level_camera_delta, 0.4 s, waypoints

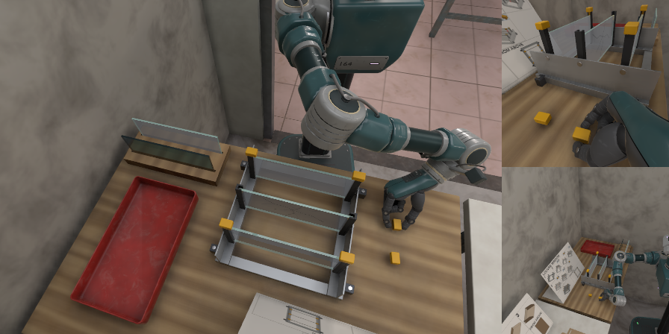R 311 713 232, -8 77 -64, -99 1 14, 10, tips 15 29 124, 15 65 126, 7 44 65, -10 42 57, -22 41 52. Camera 731, -5 87 49, 100 6 0

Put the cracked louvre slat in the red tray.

R500493504500500500502t500499500i500501500m499500508r500497508l500499506
